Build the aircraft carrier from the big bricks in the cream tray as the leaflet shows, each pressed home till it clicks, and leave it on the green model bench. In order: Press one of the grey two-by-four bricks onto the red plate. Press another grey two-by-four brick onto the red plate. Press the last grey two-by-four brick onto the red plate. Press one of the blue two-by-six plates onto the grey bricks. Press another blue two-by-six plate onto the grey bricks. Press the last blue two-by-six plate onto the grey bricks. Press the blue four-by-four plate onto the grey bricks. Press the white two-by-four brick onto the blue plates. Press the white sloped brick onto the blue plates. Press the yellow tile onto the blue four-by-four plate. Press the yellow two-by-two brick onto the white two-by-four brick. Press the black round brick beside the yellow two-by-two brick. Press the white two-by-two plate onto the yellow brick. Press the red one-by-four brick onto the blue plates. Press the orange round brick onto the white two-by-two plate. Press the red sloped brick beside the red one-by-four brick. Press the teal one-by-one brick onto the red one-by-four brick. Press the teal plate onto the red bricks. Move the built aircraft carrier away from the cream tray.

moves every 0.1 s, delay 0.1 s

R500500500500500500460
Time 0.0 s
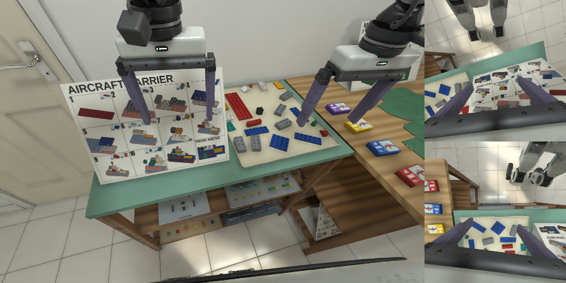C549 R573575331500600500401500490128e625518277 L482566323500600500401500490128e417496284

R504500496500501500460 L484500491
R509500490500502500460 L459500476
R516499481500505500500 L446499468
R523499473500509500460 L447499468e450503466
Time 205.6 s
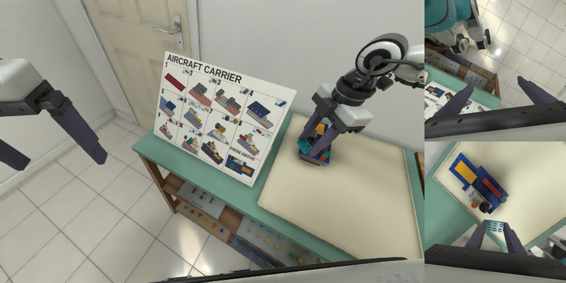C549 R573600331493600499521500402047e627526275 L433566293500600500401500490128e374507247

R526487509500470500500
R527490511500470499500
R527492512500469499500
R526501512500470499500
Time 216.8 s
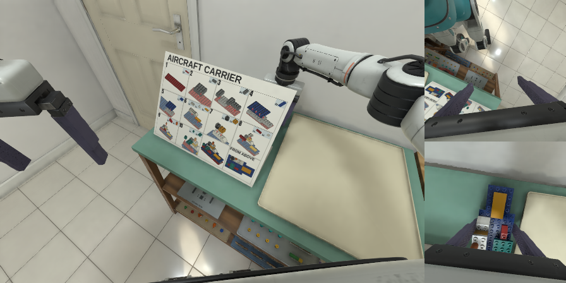C549 R560619381500600500587500451096e579539309 L433566293500600500401500490128e374507247

hold
hold
hold
hold
R500495500
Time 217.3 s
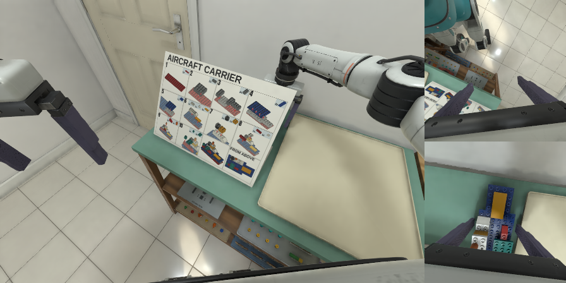C549 R560619381500600500587500451119e579539309 L433566293500600500401500490128e374507247

R500488500
R500478500
R500469499
R500461500
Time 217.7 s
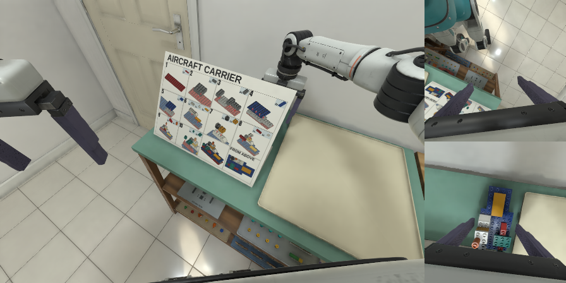C549 R560612381500600500587500451119e580536309 L433566293500600500401500490128e374507246

R500456500
R500455499
R500457499
R500462500
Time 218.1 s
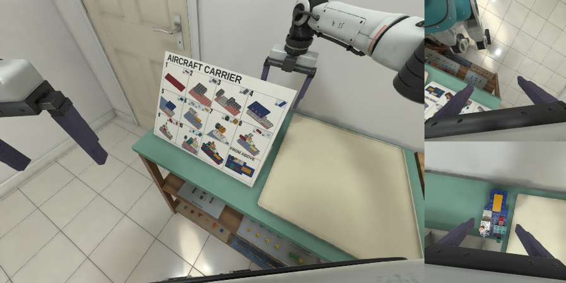C549 R560593381500600500587500451119e581527309 L433566293500600500401500490128e374507247

R499469500
R500477500
R501484500
R500490500
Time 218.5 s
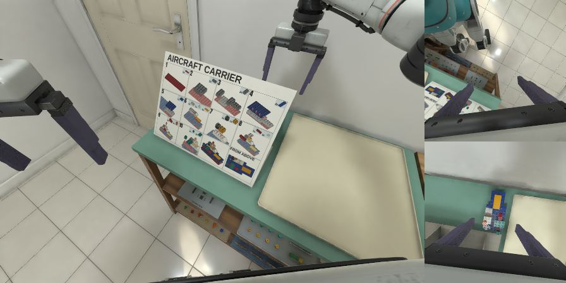C549 R560580381500600500587500450119e579521308 L433566293500600500401500490128e374507247

hold
hold
hold
hold
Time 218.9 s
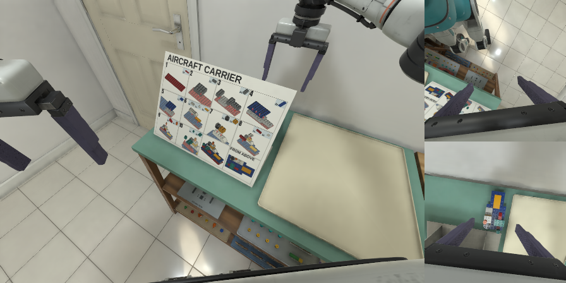C549 R560578381500600500587500451119e578520308 L433566293500600500401500490128e374507247

hold
hold
hold
hold
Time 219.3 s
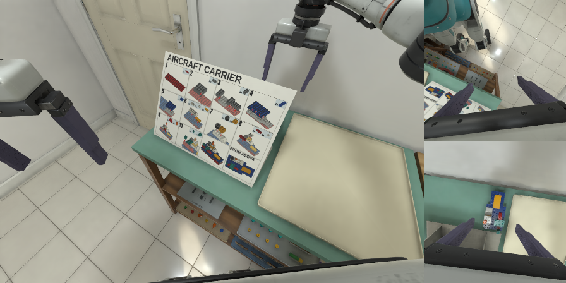C549 R560579381500600500587500451119e578520308 L433566293500600500401500490128e374507247

hold
hold
hold
hold
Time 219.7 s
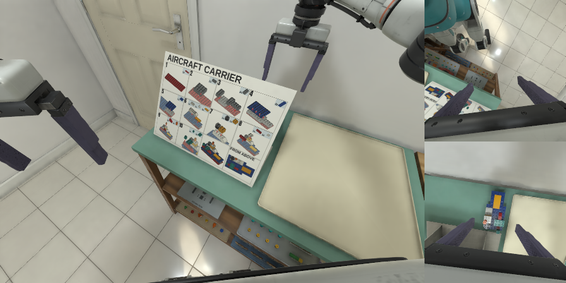C549 R560579381500600500587500451119e578520308 L433566293500600500401500490128e374507247

done
